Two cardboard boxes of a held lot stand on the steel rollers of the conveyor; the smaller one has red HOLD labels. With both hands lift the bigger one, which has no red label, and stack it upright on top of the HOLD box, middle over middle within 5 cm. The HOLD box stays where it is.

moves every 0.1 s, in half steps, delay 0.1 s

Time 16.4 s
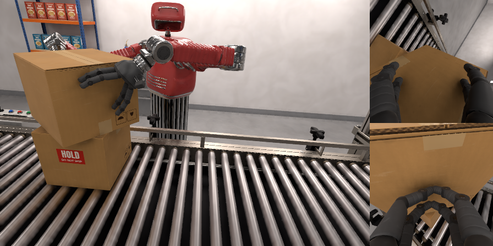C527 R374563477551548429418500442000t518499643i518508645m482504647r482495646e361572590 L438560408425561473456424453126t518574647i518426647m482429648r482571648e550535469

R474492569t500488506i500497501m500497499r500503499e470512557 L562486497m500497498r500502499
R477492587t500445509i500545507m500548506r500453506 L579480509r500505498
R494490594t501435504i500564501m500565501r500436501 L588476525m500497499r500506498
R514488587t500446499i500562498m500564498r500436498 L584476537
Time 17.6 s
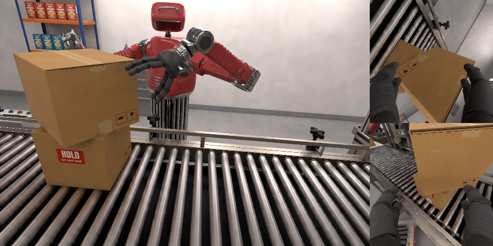C527 R375561510551548429419500442126t518426646i518574647m482574647r482426647e351581617 L469552419425561472455424454126t518574647i518426647m482426646r482574647e569557480

hold
hold
hold
hold
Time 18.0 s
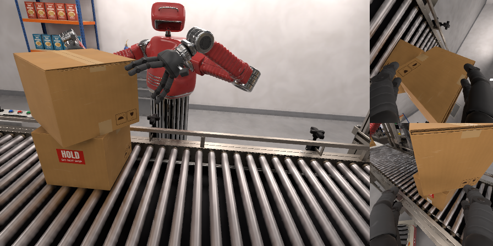C527 R375561510551548429419500442126t518426647i518574647m482574647r482426647e352581617 L469552419425561473455424453126t518574647i518426647m482426646r482574647e569557480

hold
hold
hold
hold
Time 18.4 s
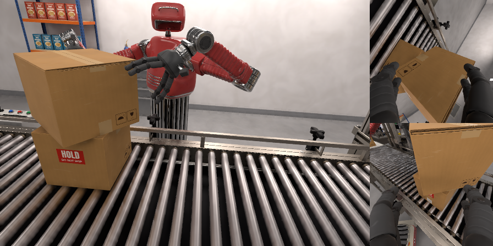C527 R375561510551548429419500442126t518426647i518574647m482574647r482426647e352581617 L469552419425561473455424453126t518574647i518426647m482426646r482574647e569557480

done
